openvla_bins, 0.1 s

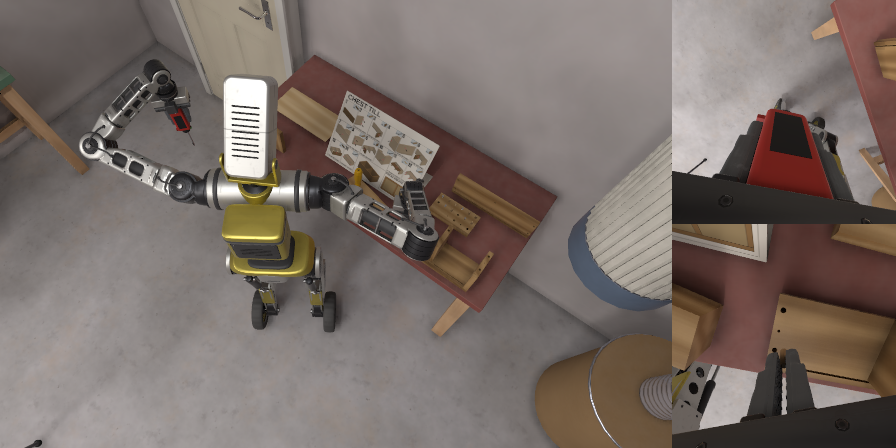R 259 -21 1639, 3 43 90, 97 19 -12, 6. L -523 -354 1498, 2 44 90, 98 -18 7, 42. Base. Camera 1580, -2 -43 -90

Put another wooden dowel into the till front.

123 134 134 127 126 124 0 128 128 128 128 128 128 74 128 128 128
